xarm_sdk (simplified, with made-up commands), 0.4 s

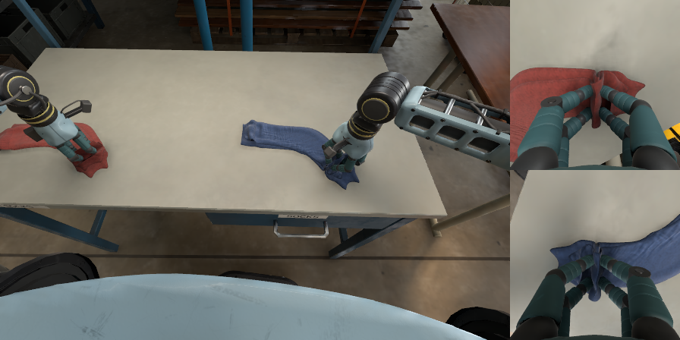R 456 -169 846, 4 3 -100, 75 66 5, 3, tips 19 -7 131, 19 12 132, -19 10 132, -19 -9 132. L 408 509 845, 3 4 -100, -66 -75 -5, 4, tips 18 12 130, 19 -8 130, -19 -9 131, -19 12 131. Base. Head 7 60. Camera 120 10 1345, 49 6 -87, 12 -99 0
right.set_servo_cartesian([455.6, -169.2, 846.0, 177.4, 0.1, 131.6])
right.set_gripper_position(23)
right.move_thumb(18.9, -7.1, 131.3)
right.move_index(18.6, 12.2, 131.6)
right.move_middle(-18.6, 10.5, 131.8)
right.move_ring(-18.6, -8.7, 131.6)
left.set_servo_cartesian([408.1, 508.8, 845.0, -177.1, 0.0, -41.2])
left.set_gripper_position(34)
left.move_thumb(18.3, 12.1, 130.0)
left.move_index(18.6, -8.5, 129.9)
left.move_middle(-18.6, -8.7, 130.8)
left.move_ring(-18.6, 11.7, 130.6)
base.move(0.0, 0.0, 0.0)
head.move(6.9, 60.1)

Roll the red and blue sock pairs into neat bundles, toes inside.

right.set_servo_cartesian([464.4, -161.8, 886.7, 162.8, 0.1, 133.9])
right.set_gripper_position(1)
right.move_thumb(18.9, 3.5, 126.4)
right.move_index(18.6, -4.1, 124.7)
right.move_middle(-18.6, -5.5, 124.4)
right.move_ring(-18.6, 6.1, 124.5)
left.set_servo_cartesian([415.3, 517.3, 885.9, -162.6, -0.1, -38.9])
left.set_gripper_position(0)
left.move_thumb(18.4, 6.0, 127.8)
left.move_index(18.6, 1.8, 125.5)
left.move_middle(-18.6, 4.7, 124.4)
left.move_ring(-18.6, -1.9, 125.0)
base.move(0.1, 0.2, 0.0)
